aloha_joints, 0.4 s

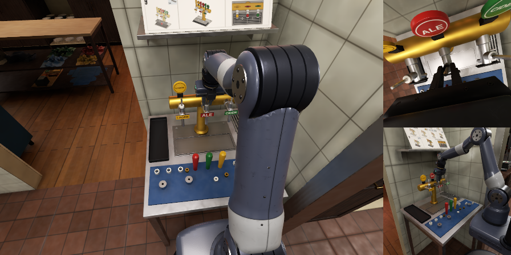R joints 0 31 75 0 57 -1, 600 -2 272, 28 0 -96, 0 -100 0, 19. Torso joints 511. Base. Head -8 47. Camera 20 143 756, 67 -9 -74, -13 -99 0
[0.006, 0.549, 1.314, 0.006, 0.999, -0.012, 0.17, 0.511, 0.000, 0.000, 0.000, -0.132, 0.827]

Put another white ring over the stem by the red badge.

[0.007, 0.549, 1.316, 0.006, 0.998, -0.012, 0.30, 0.511, 0.000, 0.000, 0.000, -0.132, 0.827]
